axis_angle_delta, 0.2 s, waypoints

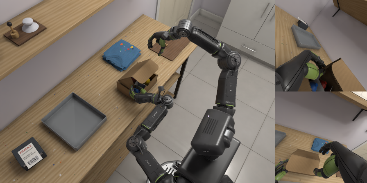R 528 -305 1137, 7 25 -96, 97 -24 1, 57, tips 15 11 125, 24 82 125, 6 83 126, -10 41 66, -21 39 59. L 557 -158 929, 91 -38 -17, -38 -92 7, 0, tips 15 -39 124, 24 -53 125, 7 -54 124, -10 -43 56, -22 -42 51. Base. Camera 83 477 2015, 33 -47 -82, -80 -61 3

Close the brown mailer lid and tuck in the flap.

right position: 2.2 1.9 -4.4; rotation: -0.64 0.44 0.63 8.7; thumb: 0.0 0.0 0.0; ring: 0.0 0.0 -0.1; little: -0.1 0.0 -0.1
left position: 0.0 -0.1 -0.1; rotation: -0.03 0.60 -0.80 0.4; thumb: 0.4 -2.0 -0.8; index: -0.2 0.9 -0.3; middle: -0.1 1.0 -0.6; ring: 0.0 0.1 0.0; little: 0.1 0.1 0.1
base: 0.0 0.0 0.0
